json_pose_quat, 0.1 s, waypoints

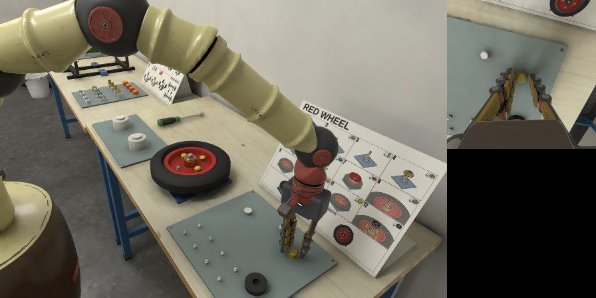R 743 -108 33, 0 0 -100, 62 -78 0, 28. Base. Camera 461 -579 612, 18 84 -52, 98 -19 3
{"arm": {"position": [0.743, -0.108, 0.033], "rotation": [0.000, -0.945, -0.328, -0.001], "gripper": 0.028}, "base": [0.000, 0.000, 0.000]}

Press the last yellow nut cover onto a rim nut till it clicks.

{"arm": {"position": [0.743, -0.108, 0.027], "rotation": [-0.001, -0.943, -0.333, -0.002]}}
